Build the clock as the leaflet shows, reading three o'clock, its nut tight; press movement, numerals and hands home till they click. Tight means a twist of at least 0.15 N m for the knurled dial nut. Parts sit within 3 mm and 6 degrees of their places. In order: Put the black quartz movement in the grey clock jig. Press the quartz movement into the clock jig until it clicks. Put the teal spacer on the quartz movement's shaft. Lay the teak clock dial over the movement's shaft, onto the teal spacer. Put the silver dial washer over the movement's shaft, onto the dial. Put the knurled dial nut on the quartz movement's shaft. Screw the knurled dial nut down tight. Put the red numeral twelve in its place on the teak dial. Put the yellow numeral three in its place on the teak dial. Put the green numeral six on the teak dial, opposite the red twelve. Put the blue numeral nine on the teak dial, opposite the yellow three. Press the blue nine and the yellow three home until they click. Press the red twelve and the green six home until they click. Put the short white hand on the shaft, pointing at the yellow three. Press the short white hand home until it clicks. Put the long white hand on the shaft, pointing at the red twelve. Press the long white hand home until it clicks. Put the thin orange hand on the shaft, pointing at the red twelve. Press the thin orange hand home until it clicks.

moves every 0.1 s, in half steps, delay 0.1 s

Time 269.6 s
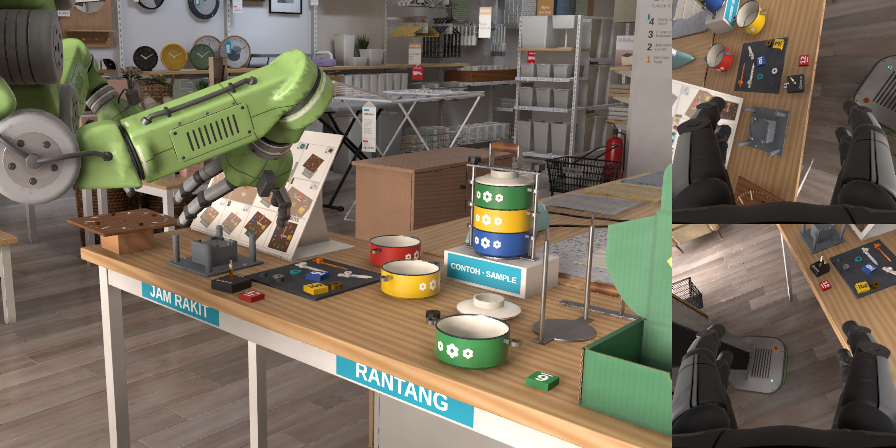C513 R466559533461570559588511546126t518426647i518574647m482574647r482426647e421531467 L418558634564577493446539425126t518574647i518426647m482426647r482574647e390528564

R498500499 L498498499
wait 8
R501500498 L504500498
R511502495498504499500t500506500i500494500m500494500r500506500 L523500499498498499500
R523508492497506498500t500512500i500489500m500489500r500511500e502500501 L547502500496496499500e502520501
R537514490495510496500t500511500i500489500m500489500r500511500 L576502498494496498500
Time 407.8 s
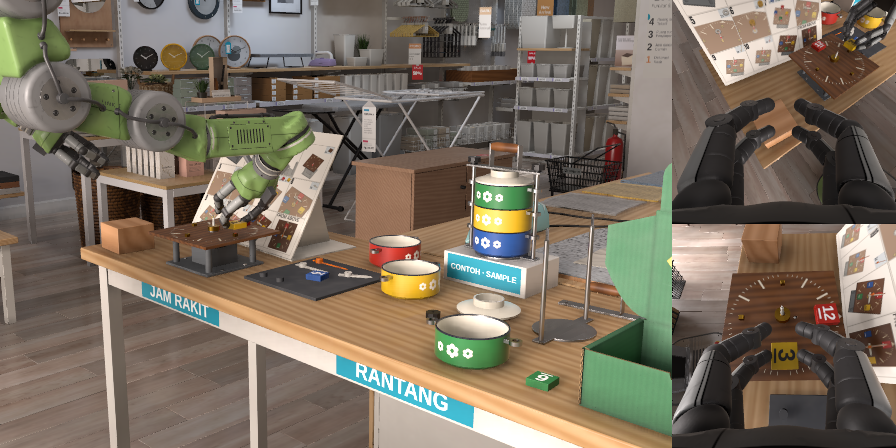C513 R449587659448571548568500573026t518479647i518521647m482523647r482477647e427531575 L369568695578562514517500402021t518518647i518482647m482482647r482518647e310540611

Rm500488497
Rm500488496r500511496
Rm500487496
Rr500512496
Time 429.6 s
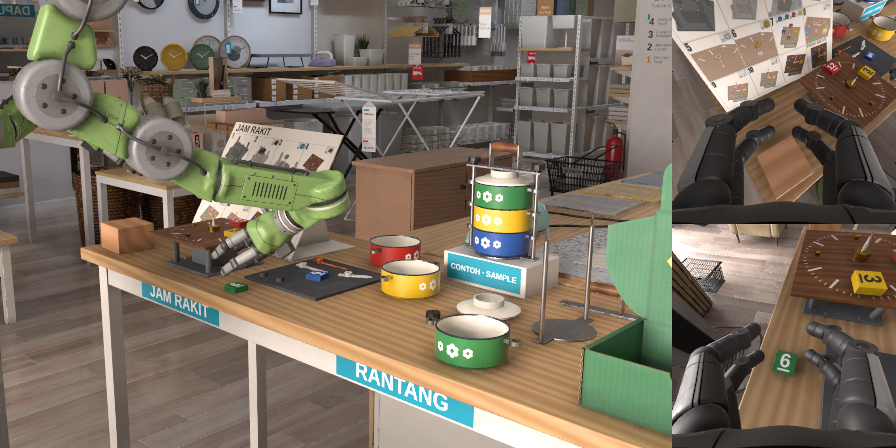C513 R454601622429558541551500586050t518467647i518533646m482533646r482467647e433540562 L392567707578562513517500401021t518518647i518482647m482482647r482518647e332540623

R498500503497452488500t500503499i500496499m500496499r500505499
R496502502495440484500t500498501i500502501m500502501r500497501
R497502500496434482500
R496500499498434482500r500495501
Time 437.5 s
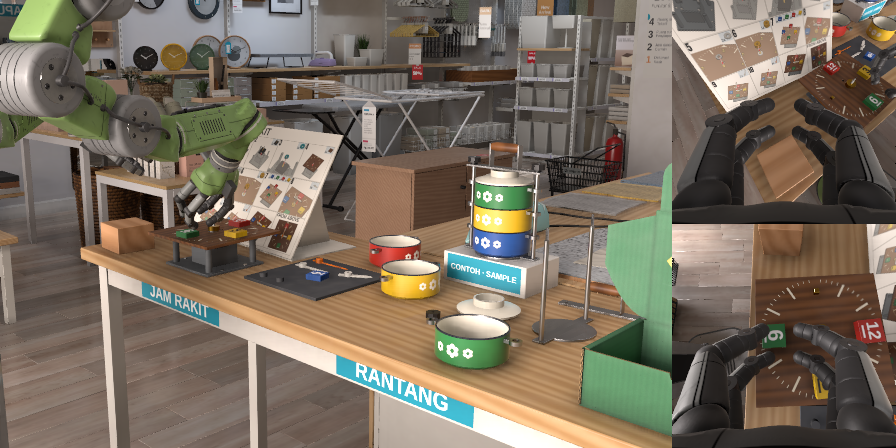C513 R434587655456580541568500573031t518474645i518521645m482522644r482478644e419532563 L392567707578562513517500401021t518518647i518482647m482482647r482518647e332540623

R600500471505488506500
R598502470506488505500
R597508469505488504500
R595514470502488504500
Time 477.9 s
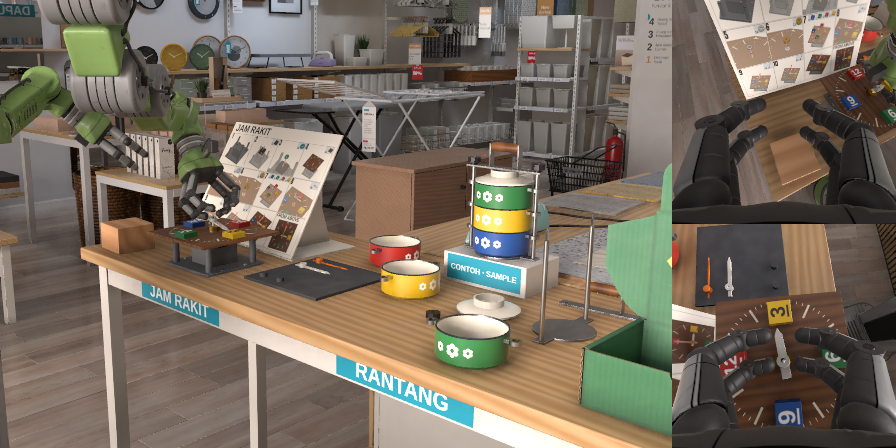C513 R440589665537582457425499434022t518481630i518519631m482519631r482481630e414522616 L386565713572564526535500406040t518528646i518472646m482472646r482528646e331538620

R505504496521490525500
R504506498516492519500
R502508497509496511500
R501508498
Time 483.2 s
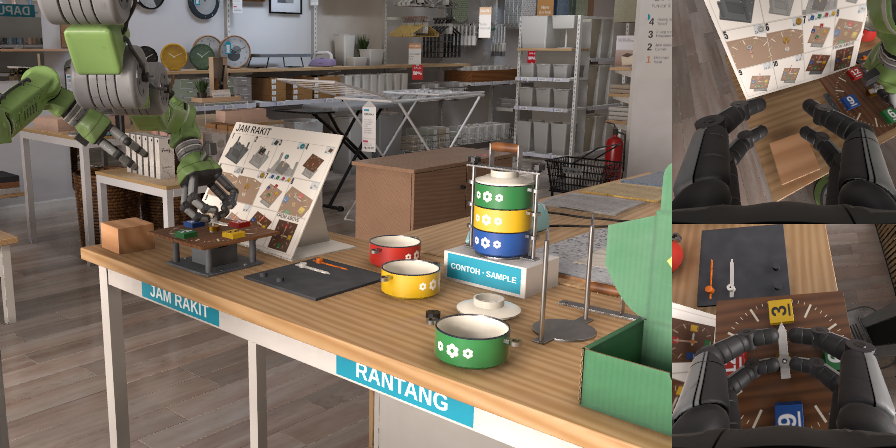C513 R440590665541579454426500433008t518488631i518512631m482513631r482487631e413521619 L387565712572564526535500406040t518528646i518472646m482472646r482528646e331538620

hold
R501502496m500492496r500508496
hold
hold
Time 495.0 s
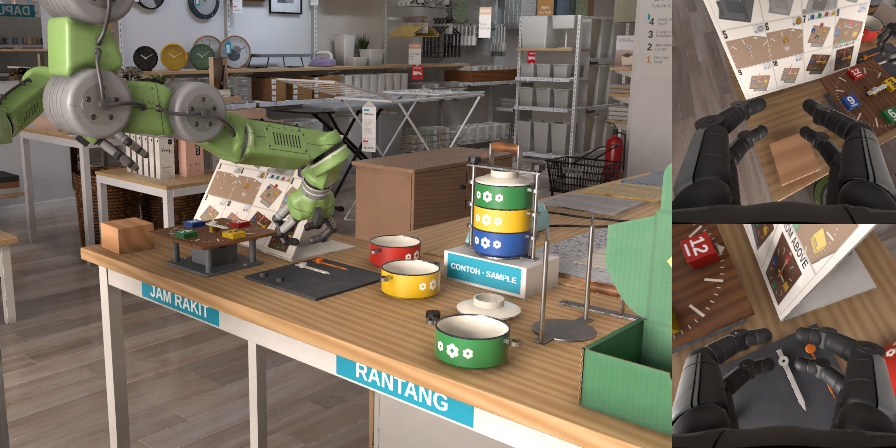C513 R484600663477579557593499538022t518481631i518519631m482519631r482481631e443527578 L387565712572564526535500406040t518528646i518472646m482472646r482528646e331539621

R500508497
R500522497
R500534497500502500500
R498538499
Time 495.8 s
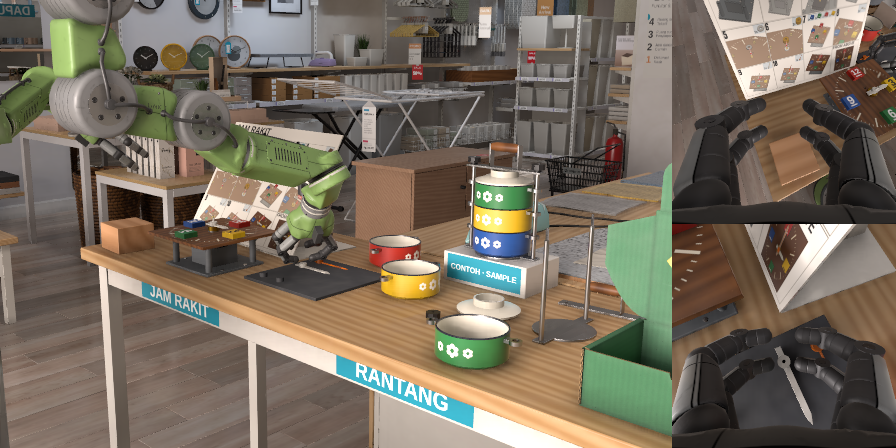C513 R484610663478579557593500537022t518481631i518519631m482519631r482481631e444531579 L387565712572564526535500406040t518528646i518472646m482472646r482528646e331539620

hold
hold
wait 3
R497498500
hold
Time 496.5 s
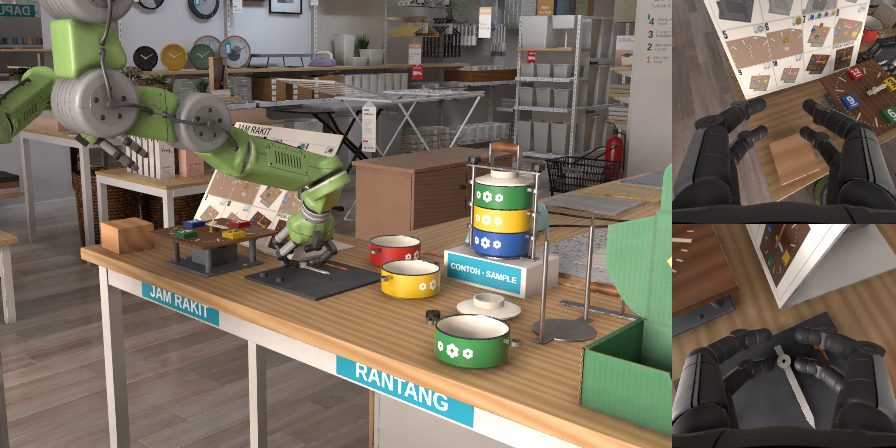C513 R484612663478579557593499537022t518481631i518519631m482519630r482481630e444532580 L387565712572564526535500406040t518528646i518472646m482472646r482528646e331539621

hold
hold
R498500499t500506500i500495500m500495500r500505500
hold
Rt500505500i500495500m500495500
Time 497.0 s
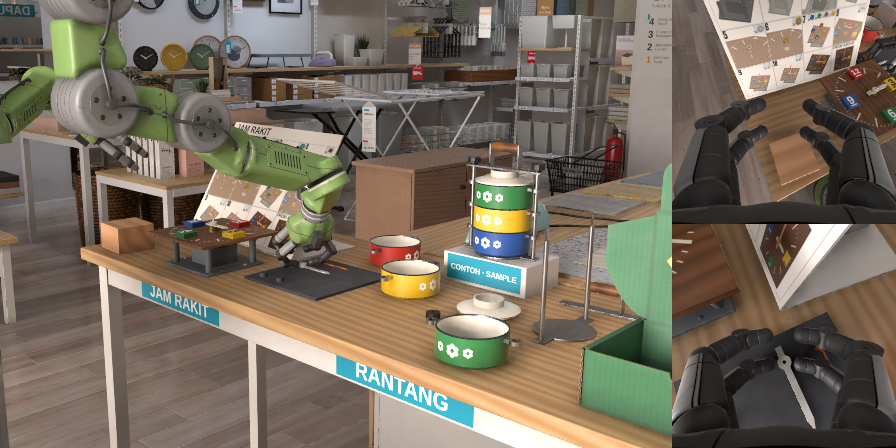C513 R484612663478579557593499537017t518484631i518517631m482517631r482483630e444532580 L387565712572564526535500406040t518528646i518472646m482472646r482528646e331539620

Rt500501499i500497499m500497499r500503499
Rt500507494i500486492m500486492r500513492
Rt500514490i500477484m500477484r500523484
R500488497t500516489i500477482m500474481r500526481
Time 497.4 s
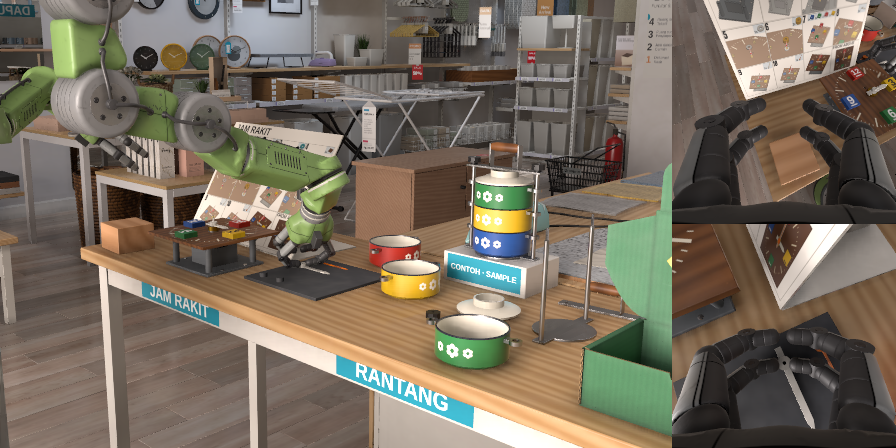C513 R484612663478579557593499537000t518491627i518507626m482513629r482487629e444532580 L387565712572564526535500406040t518528646i518472646m482472646r482528646e331539620

R494472498500496500500t500508495i500487491m500478484r500523484
R470446503500476500500t500495505i500508506m500499502r500501502
R445424507500454500500t500494505
R431418510500440500500t500494504i500508505
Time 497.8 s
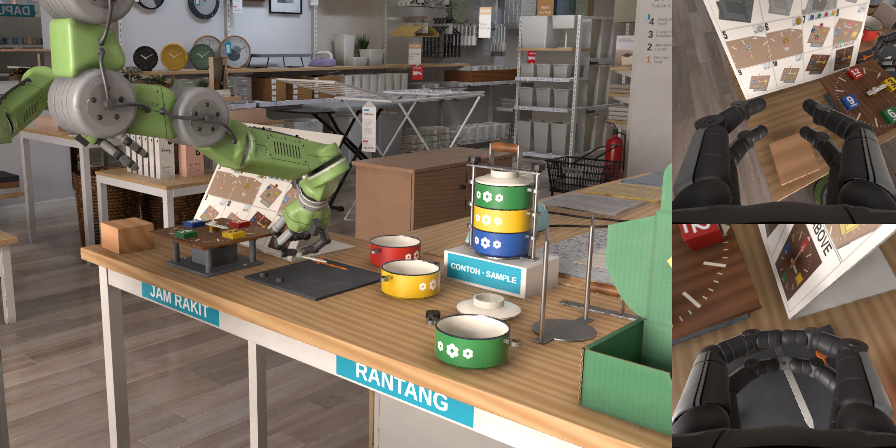C513 R479604663471579554588499547000t518491628i518507628m482513630r482487630e444530580 L387565712572564526535500406040t518528646i518472646m482472646r482528646e331539620

R423418511499434502500
R419422510499430502500
R417430509499428502500r500503499
R420448509499428502500t500501500m500497499
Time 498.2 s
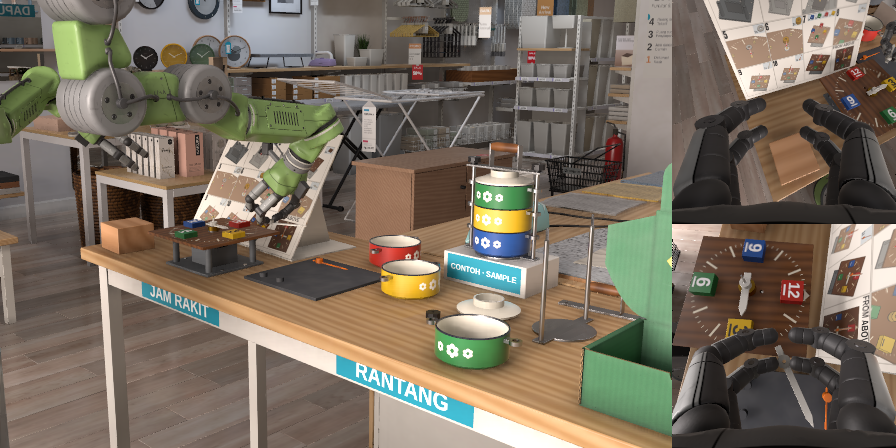C513 R462587665450579535556499583010t518487630i518513631m482514632r482486632e444521586 L387565712572564526535500406040t518528646i518472646m482472646r482528646e331539621

R420466509499426502500r500504499
R420482509499424502500
R420492509500424500500m500497498
R423498508500426500500m500496498r500504498
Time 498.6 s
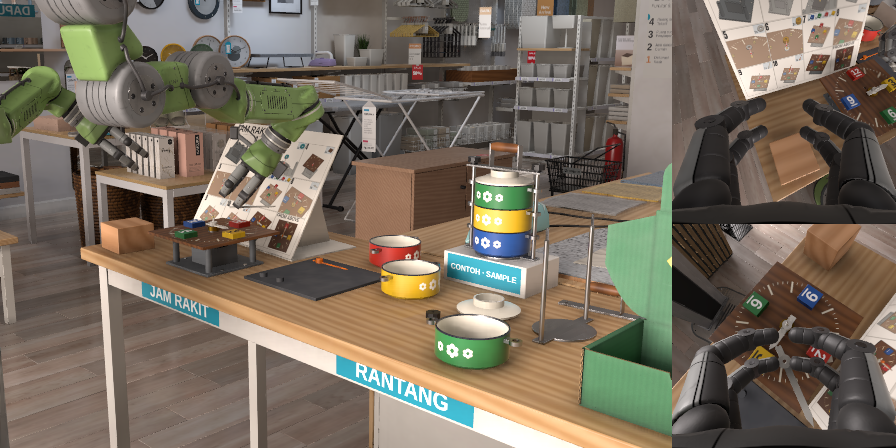C513 R445581667439579502504500600009t518488630i518513631m482514632r482487632e443516599 L387565712572564526535500406040t518528646i518472646m482472646r482528646e331539620

R429504506500430500500
R454512502500456500500m500496498
R481516499r500504497
R498512496m500496497
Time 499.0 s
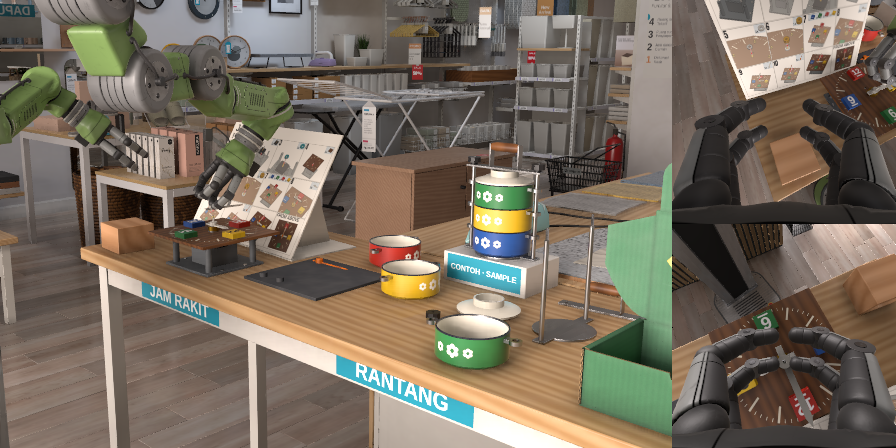C513 R432584667443579478463500593009t518488630i518513631m482513631r482487632e439513612 L386565713572564526535500406040t518528646i518472646m482472646r482528646e331539620

Rm500495497r500504497
Re499548494
Re498544496
Rr500505498
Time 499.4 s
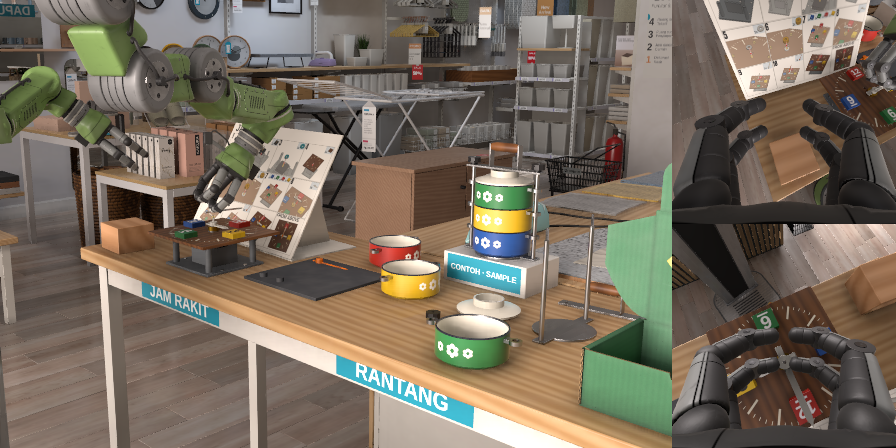C513 R433585667443579478464500593009t518488630i518513631m482513631r482487631e439514612 L387565712572564526535500406040t518528646i518472646m482472646r482528646e331539620

hold
Rm500495497
hold
hold
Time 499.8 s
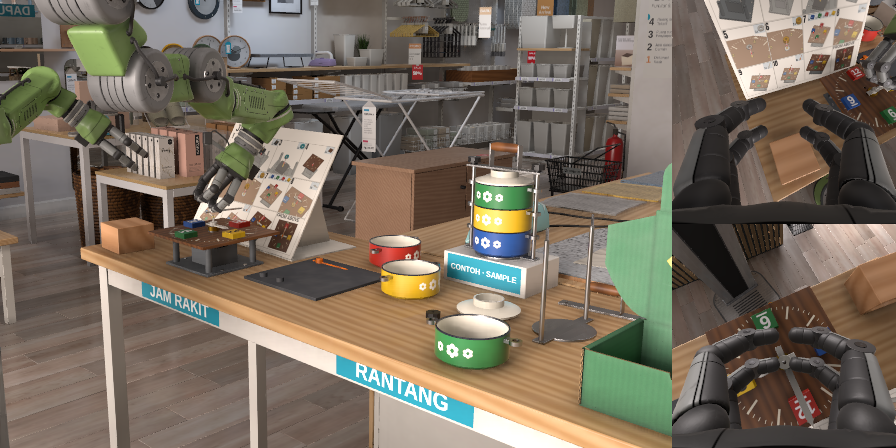C513 R433585667443579478464500593009t518488630i518513631m482513631r482487631e439514612 L387565712572564526535500406040t518528646i518472646m482472646r482528646e331539620

R501500496500498500500m500495498
R501504496
R500508497m500494498
R500508497r500506498
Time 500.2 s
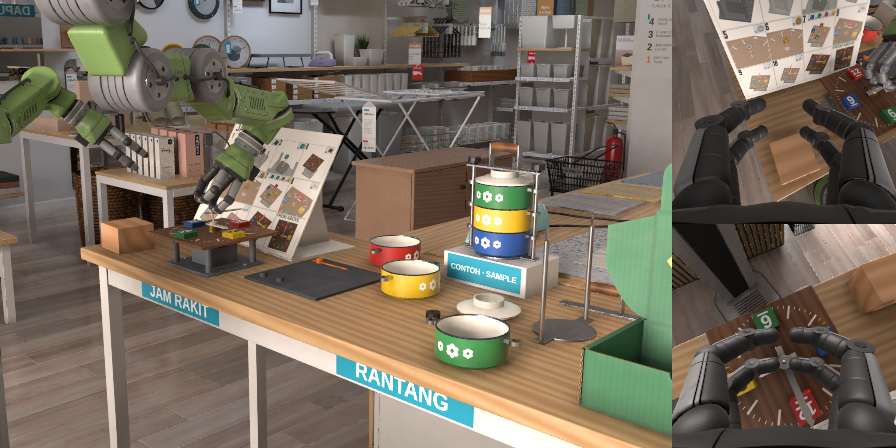C513 R433586667443579477463500593009t518488630i518513631m482513631r482487631e439514613 L387565712572564526535500406040t518528646i518472646m482472646r482528646e331539620

R500506497
Rr500506497
Re500524500
R500498497m500494497
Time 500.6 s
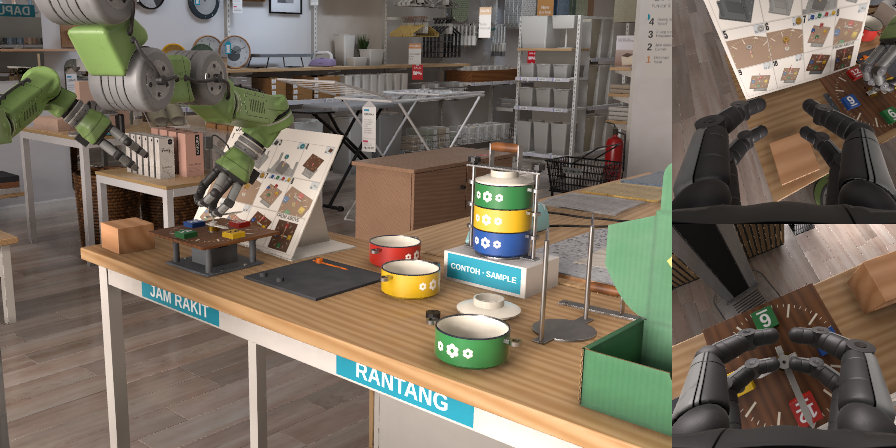C513 R433587667443579477463500593009t518488630i518513631m482513631r482487631e439515613 L387565712572564526535500406040t518528646i518472646m482472646r482528646e331539620

hold
Rr500506497
hold
R500500497500502500500
R501502496500504500500
R501502496500504500500
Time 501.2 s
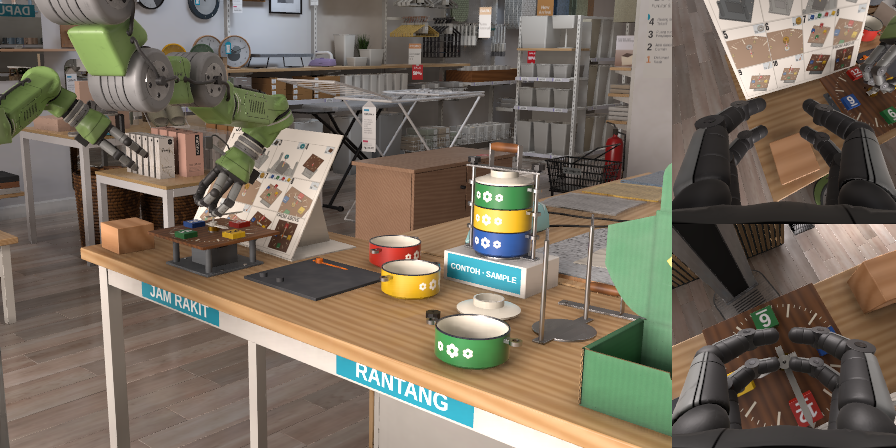C513 R433587667443579478464500593009t518488630i518513631m482513631r482487631e439516613 L387565712572564526535500406040t518528646i518472646m482472646r482528646e331539620

R500500497500504500500m500494496r500506496
R498500499
Rr500507496
hold
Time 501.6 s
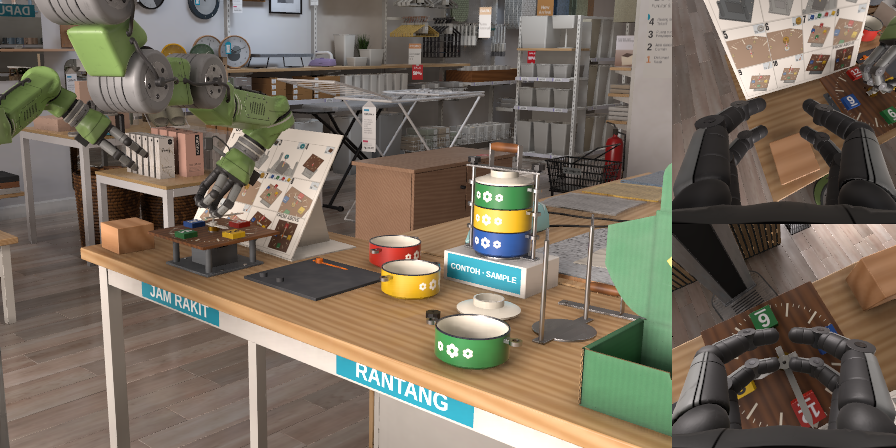C513 R433588667443579479466500594009t518488630i518513631m482513630r482487631e439517612 L387565712572564526535500406040t518528646i518472646m482472646r482528646e331539620

Rm500493497
R501500496
hold
hold
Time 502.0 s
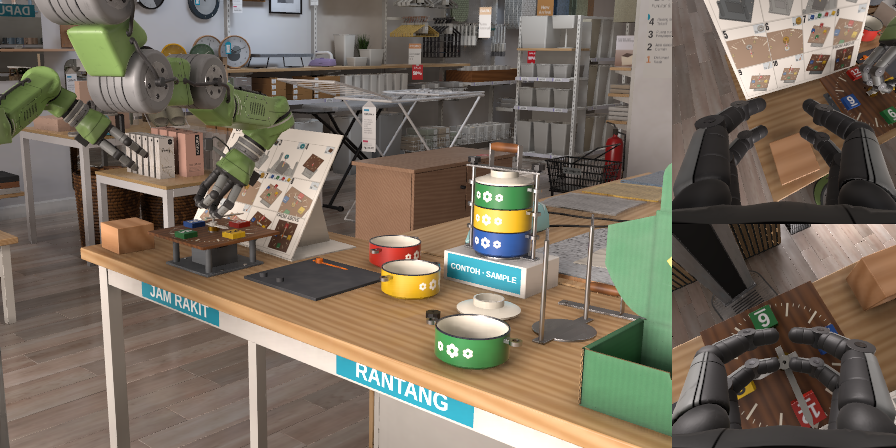C513 R433588667443579479466500594009t518488630i518513631m482513630r482487630e439517612 L387565712572564526535500406040t518528646i518472646m482472646r482528646e331539620

hold
R500500497
hold
R500500497
R500500497
Rr500508497
hold
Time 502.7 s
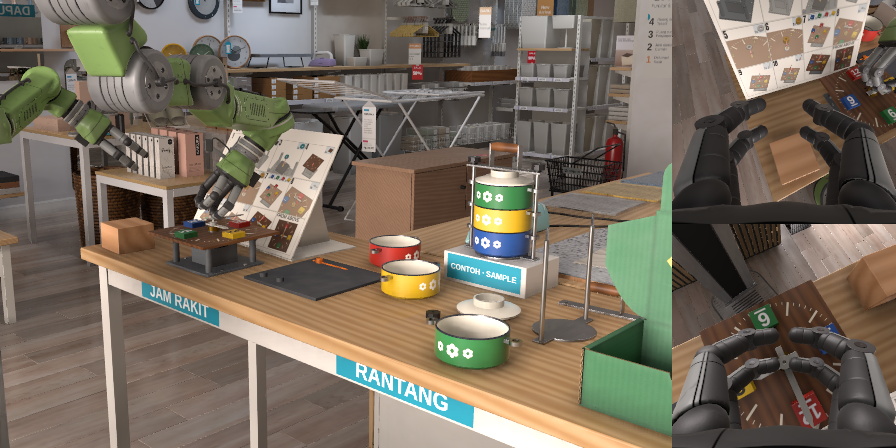C513 R433588667443579479466500594009t518488630i518513631m482513631r482487630e439517612 L387565712572564526535500406040t518528646i518472646m482472646r482528646e331539620

Rm500492497
hold
R500498497500496500500
R500498497500492500500m500492496
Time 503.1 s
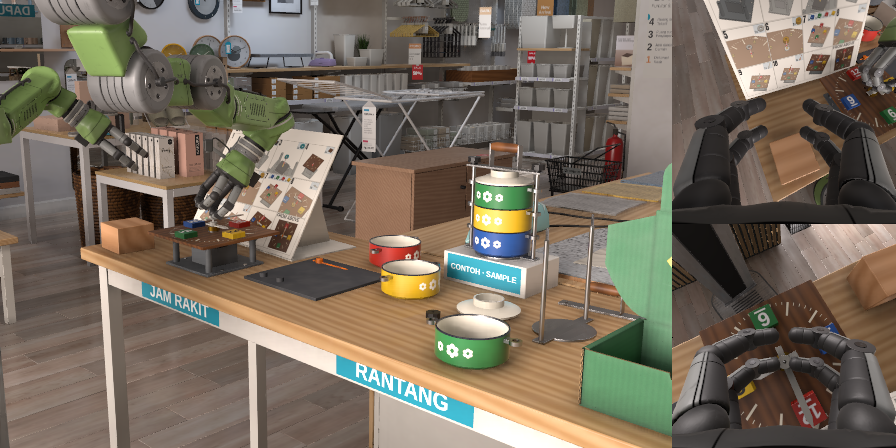C513 R433588667443579479466500594009t518488630i518513631m482513631r482487631e439517612 L387565712572564526535500406040t518528646i518472646m482472646r482528646e331539620

R500500497500486500500r500508496
R500498500500480500500
R500498500500478500500
R500498500502478501500r500508495
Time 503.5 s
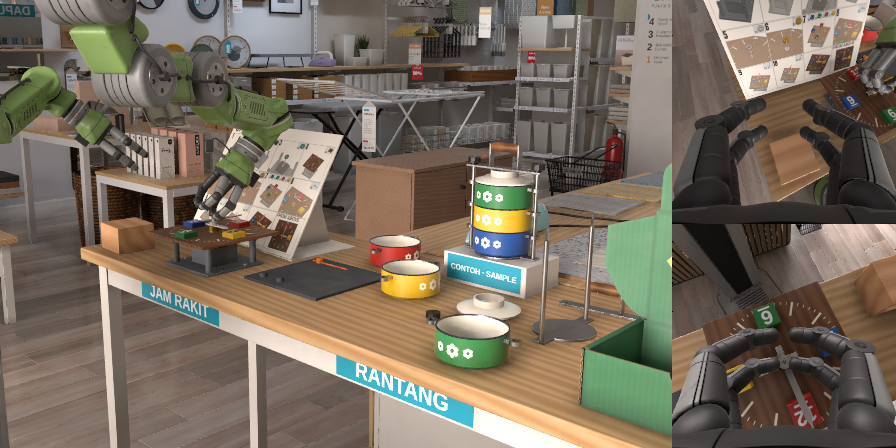C513 R433589667445579473457501590009t518488630i518513631m482512631r482487631e439516616 L387565712572564526535500406040t518528646i518472646m482472646r482528646e331539620

R502498501502478501500
R500498503500476500500m500493496
R500498503501476498500m500494496r500510494
R500498503501478498500
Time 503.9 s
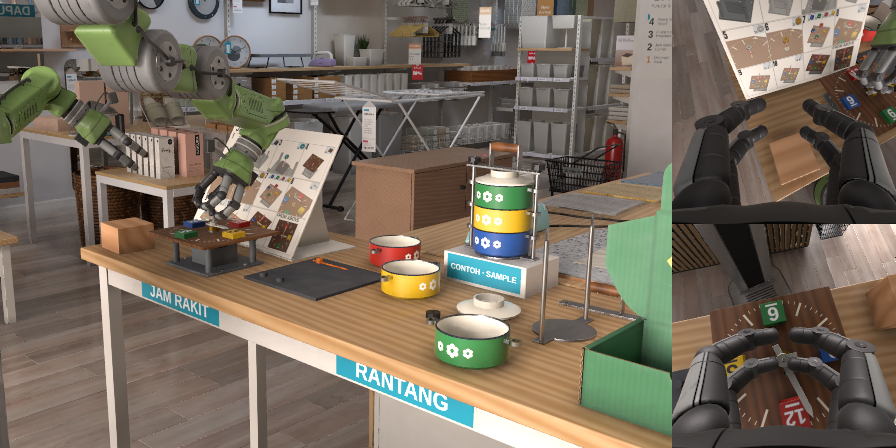C513 R434589667450579464442500581009t518488630i518513631m482511631r482485632e439513622 L387565712572564526535500406040t518528646i518472646m482472646r482528646e331539620

R498498503500478500500
R497496500502482501500m500495496r500512493
R494494498503490500500m500500499
R494494498501494498500m500505503r500512493
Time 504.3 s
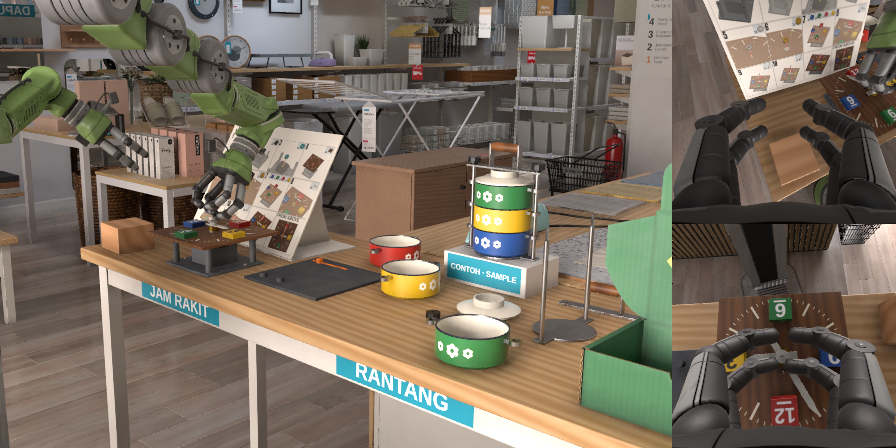C513 R435589667456579457430500571009t518488630i518513631m482506627r482486631e438511626 L387565712572564526535500406040t518528646i518472646m482472646r482528646e331539620

R492496497
Rm500504503r500509496
Rr500496503
Rr500492505
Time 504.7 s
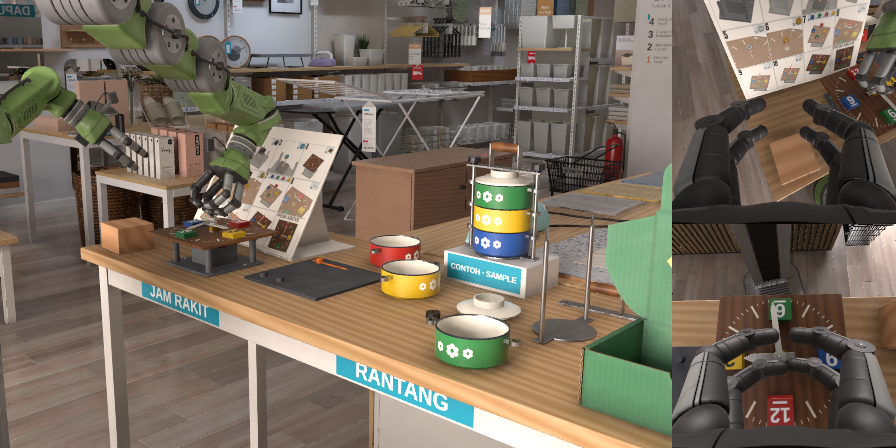C513 R434588668458579456428501569009t518488630i518513631m482511630r482496625e437511627 L386565712572564526535500406040t518528646i518472646m482472646r482528646e331539620

hold
hold
Rr500497502
hold
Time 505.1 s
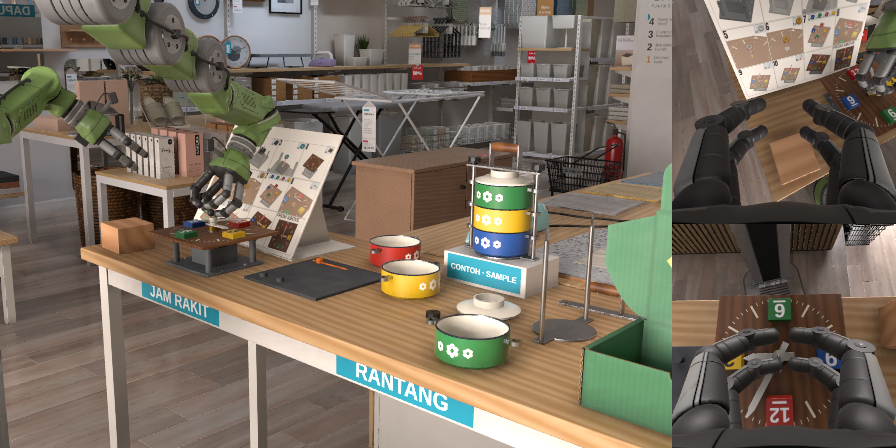C513 R434588668458579456428501569009t518488630i518513631m482512631r482490629e437511627 L387565712572564526535500406040t518528646i518472646m482472646r482528646e331539620

Rr500497502
Rt500498500i500501500m500502500r500495502
R499494494500504500500t500493500i500507500m500507500r500489502e502510494
R497490493500512500500m500507500r500487502
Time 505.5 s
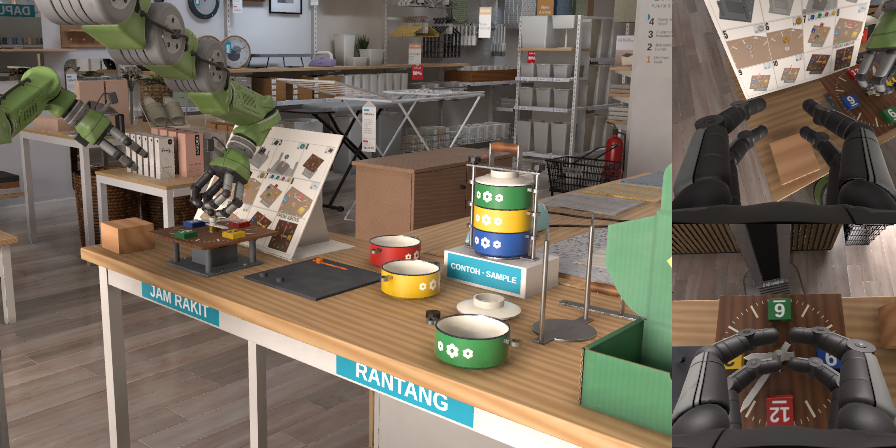C513 R434588668458579456428501570009t518488630i518513631m482512631r482489630e437511627 L387565713572564526535500406040t518528646i518472646m482472646r482528646e331539620

R497490493502528501500t500495500r500491500
R497494490500544503500r500499499e510534453
R497494493500552503500
R498494496500556500500r500503500
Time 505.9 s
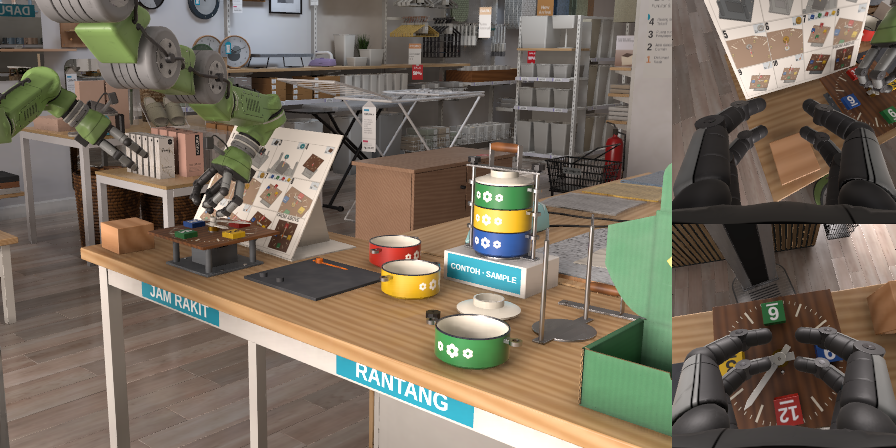C513 R433587668450579465443500582023t518481630i518519631m482519631r482478631e438517620 L387565712572564526535499406040t518528646i518472646m482472646r482528646e331537620

R498498496499556502500r500502500 Le501516506
R498496499500556503500
R498498499500556503500
R500498497502554501500
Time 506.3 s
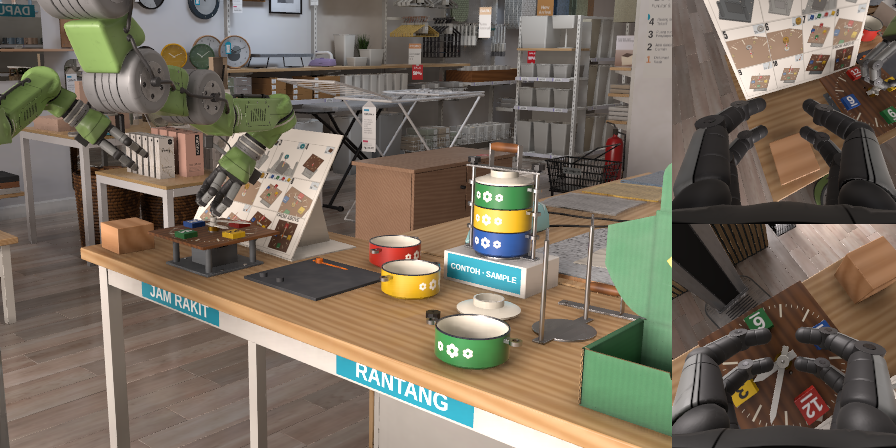C513 R433586668440579489482500598023t518480630i518520631m482519631r482480631e438525606 L387565712572564526535500406040t518528646i518472646m482472646r482528646e331539620

R500498497500544500500
R500498497500534500500
R500500500502520501500
hold
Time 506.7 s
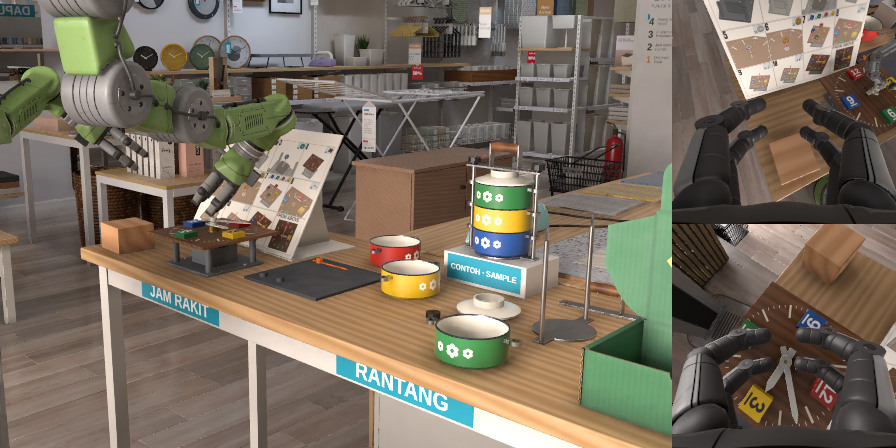C513 R433586669439579510516500599023t518480630i518520631m482519631r482480631e435531594 L387565712572564526535500406040t518528646i518472646m482472646r482528646e331539620

hold
R500498497
hold
Rt500498500i500502500m500502500r500498500
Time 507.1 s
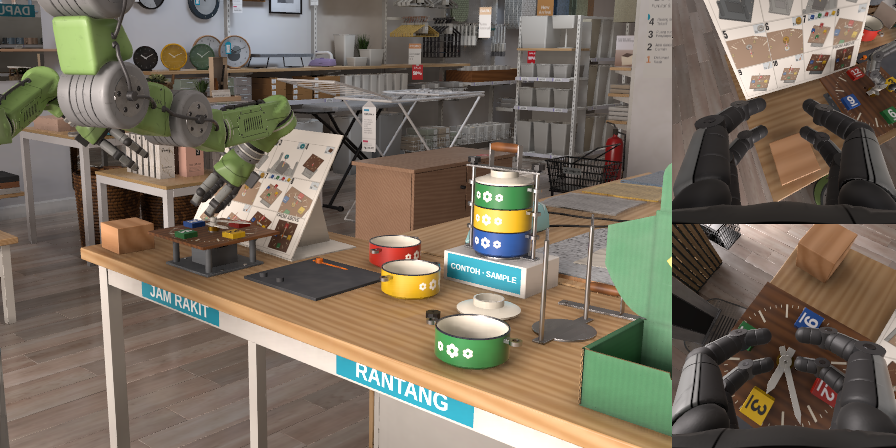C513 R433586669439579512519500598023t518480630i518520631m482519631r482480631e435532593 L387565713572564526535500406040t518528646i518472646m482472646r482528646e331539621

R506498499t500497500i500503500m500504500r500497500
R514500501t500497500r500497500
R526502504
R534502507
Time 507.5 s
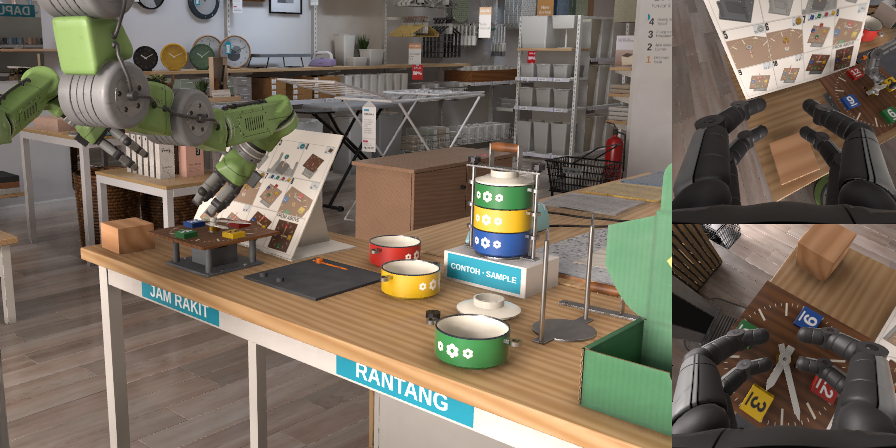C513 R434586669439579512519499598028t518478630i518522631m482522631r482478631e435531594 L387565712572564526535500406040t518528646i518472646m482472646r482528646e331539620

R534502507
R528504505
R518512503
R507518500
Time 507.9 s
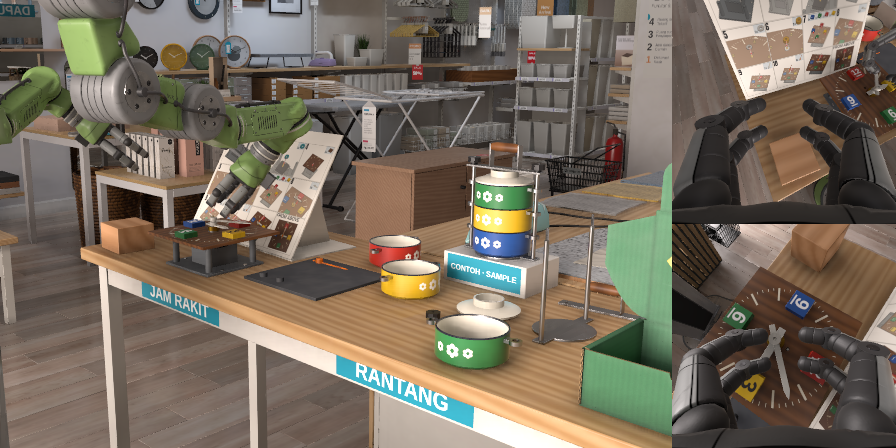C513 R441587671439578512519500598029t518477630i518522631m482523631r482477631e440529598 L387565712572564526535500406040t518528646i518472646m482472646r482528646e331539620

R502518497
R500514497
R497508500
R499502504
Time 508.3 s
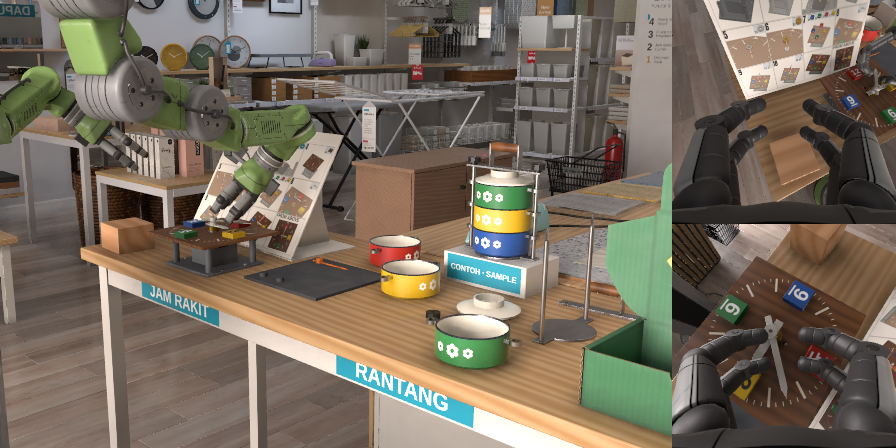C513 R442591672439578512519500598029t518477630i518522631m482523631r482477631e441530598 L387565712572564526535500406040t518528646i518472646m482472646r482528646e331539620

R500498507
R500498507500498500500
R500498510500496500500
R500498510500496500500
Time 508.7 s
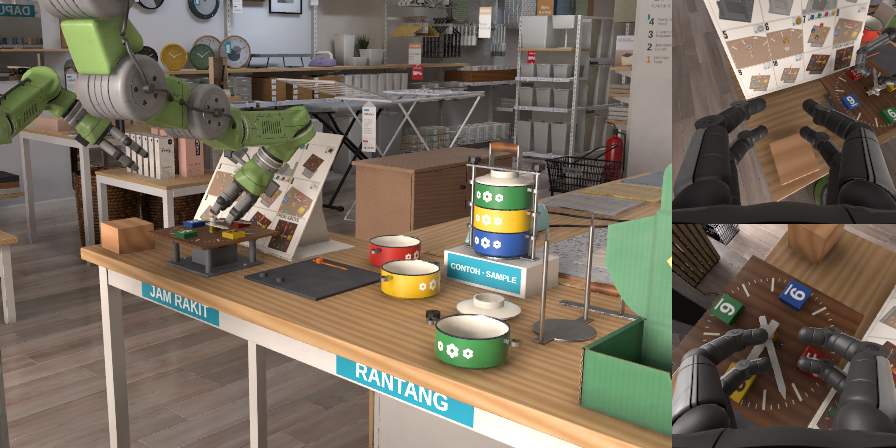C513 R442592673439578512518500598029t518477630i518522631m482523631r482477631e442529600 L387565712572564526535500406040t518528646i518472646m482472646r482528646e331539620

R499498509500496500500
R497498510500496500500
R497498510500496500500
R497498508500496500500
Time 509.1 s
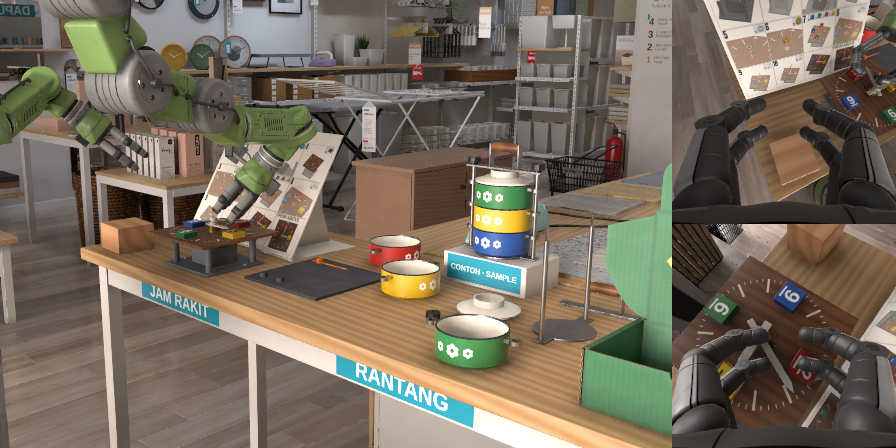C513 R442592676438578509515500599029t518477630i518522631m482523631r482477631e443527604 L387565712572564526535500406040t518528646i518472646m482472646r482528646e331539620

R495498506501496498500
R495498506
R496498505500498500500
R496498502500496500500
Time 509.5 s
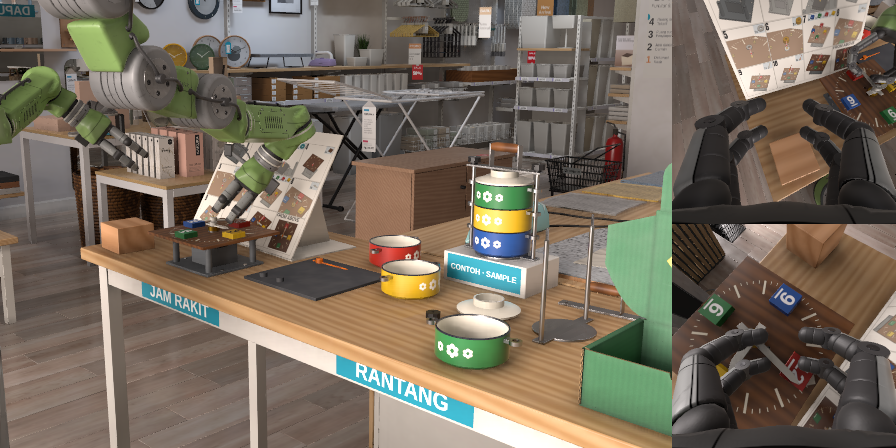C513 R442592678439579508513500599029t518477630i518522631m482523631r482477631e443525607 L387565712572564526535500406040t518528646i518472646m482472646r482528646e331539620

R496498502
hold
R498498499
hold
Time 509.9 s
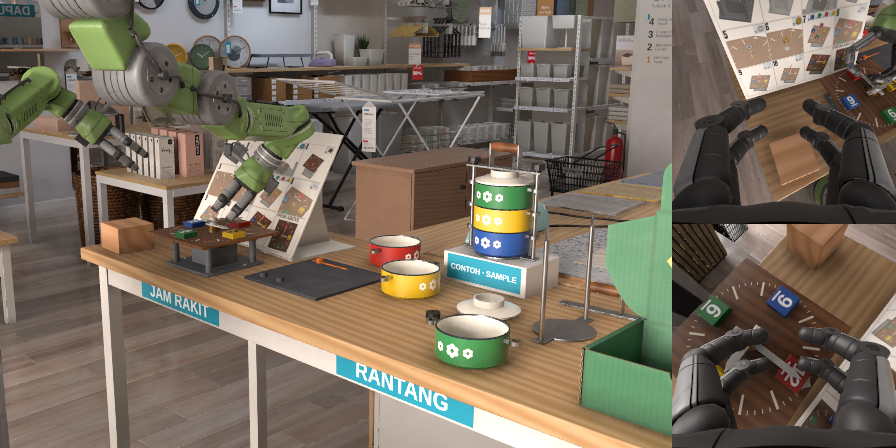C513 R441592679438579507511500599029t518477630i518522631m482523631r482477631e444524609 L387565712572564526535500406040t518528646i518472646m482472646r482528646e331539620

R500496497
R501494496
R501482496
R497470493
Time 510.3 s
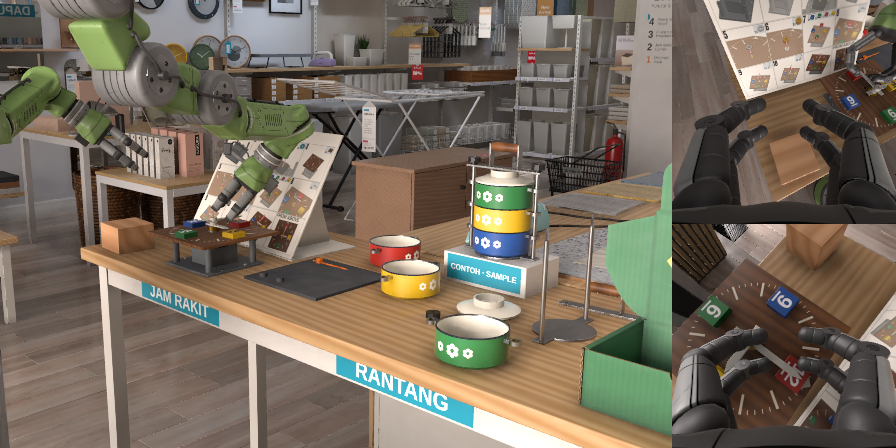C513 R441591679439579507511500599029t518477630i518522631m482523631r482477631e444524609 L387565712572564526535500406040t518528646i518472646m482472646r482528646e331539620

R488474482
R475486470
R468494462
R468494462
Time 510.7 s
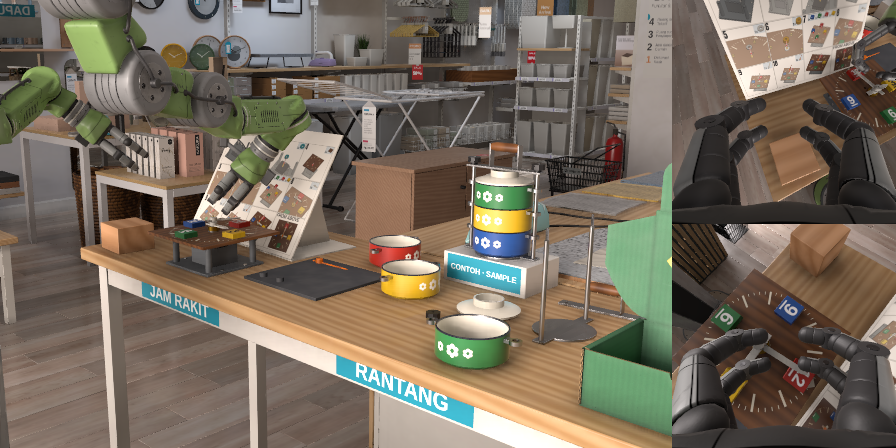C513 R439587676439579507511500599029t518477630i518522631m482523631r482477631e441525604 L387565712572564526535500406040t518528646i518472646m482472646r482528646e331539620

R473496468
R480498476
R488500486
hold
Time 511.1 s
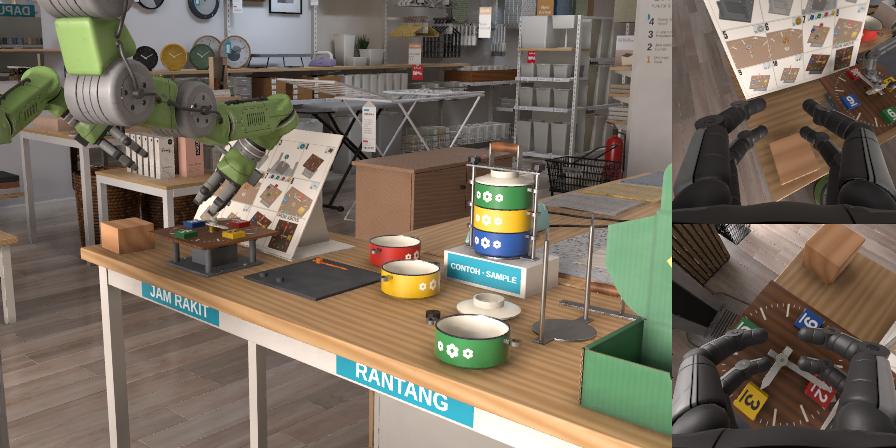C513 R433586669439579507511500599029t518477630i518522631m482523631r482477631e436528597 L387565712572564526535500406040t518528646i518472646m482472646r482528646e331539620

R500498497
hold
hold
R502500501500494500500
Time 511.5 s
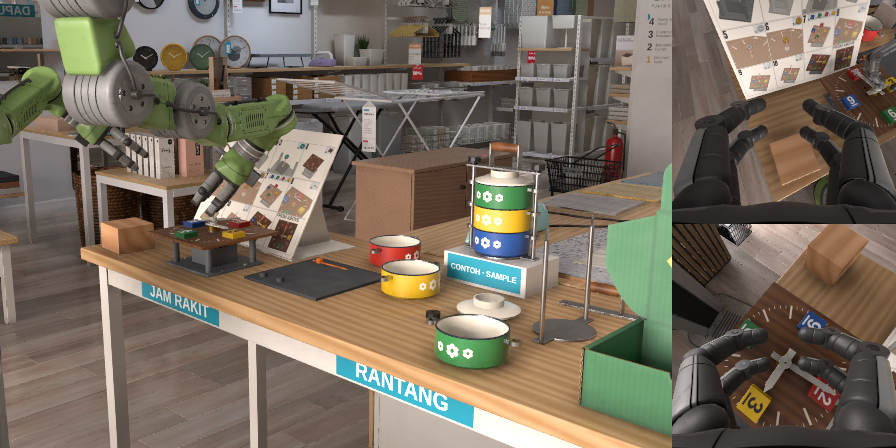C513 R433586669439579507511500599029t518477630i518522631m482523631r482477631e436529596 L387565712572564526535500406040t518528646i518472646m482472646r482528646e331539620

R506500505500488500500
R512500511500480500500
R515502513500472500500
R515502513500472500500
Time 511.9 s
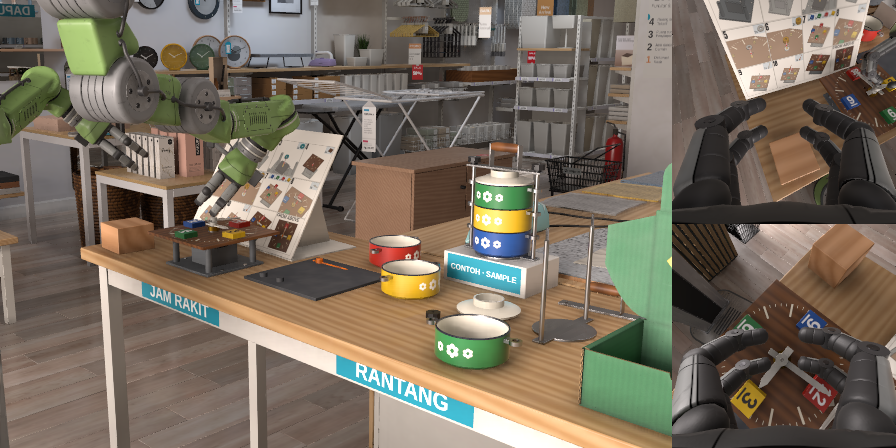C513 R434586670438578501502500600029t518477630i518522631m482523631r482477631e438526601 L387565712572564526535500406040t518528646i518472646m482472646r482528646e331539620

R515504511501476498500
R508510506501486498500
R503518500
R500518497
